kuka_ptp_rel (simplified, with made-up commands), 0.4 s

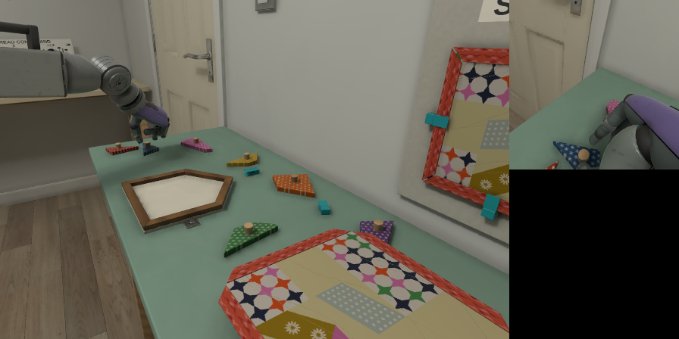R joints -34 83 124 20 -45 9, 603 469 41, -21 38 -90, 91 41 -4, 11, tips 15 27 122, 15 68 123, 6 36 87, -8 31 78, -18 32 70. Torso joints 596. Base. Camera 619 -396 299, 29 87 -40, 95 -32 0

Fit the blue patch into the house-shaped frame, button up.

PTP_REL {A1 -0.39, A2 -1.19, A3 2.2, A4 0.10, A5 1.25, A6 -0.06}
GRIP(0.9)
SET_thumb({thumb_x -0.1, thumb_y 8.3, thumb_z 0.0})
SET_index({index_x 0.0, index_y -5.2, index_z -1.0})
